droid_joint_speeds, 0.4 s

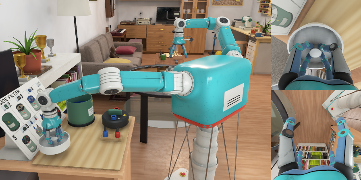R joints 127 66 -96 101 -55 90 147, 427 -208 320, 0 0 -100, 0 100 0, 126, tips 0 -73 123, 72 0 123, 0 72 123, -72 0 123. L joints 74 100 -106 55 -54 70 -88, 323 770 85, 0 0 -100, 64 -77 0, 25, tips 0 17 122, 18 0 122, 0 -22 122, -20 0 122. Torso joints 343. Base. Camera -588 1041 685, 71 -59 -38, -64 -77 0

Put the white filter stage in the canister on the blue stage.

[0.00, 0.00, 0.00, 0.00, 0.00, 0.00, 0.00, 0.00, 0.000, 0.000, 0.000, 0.000, 0.000, 0.000, 0.000, 0.000, 0.000, 0.000, 0.000, 0.000, 0.48, 0.09, 0.29, 0.31, -0.50, 0.49, 0.53, 0.92, 0.000, -0.020, -0.022, -0.023, 0.000, -0.035, 0.000, 0.023, -0.036, 0.023, 0.000, -0.034, 0.000, 0.000, 0.000, 0.000]
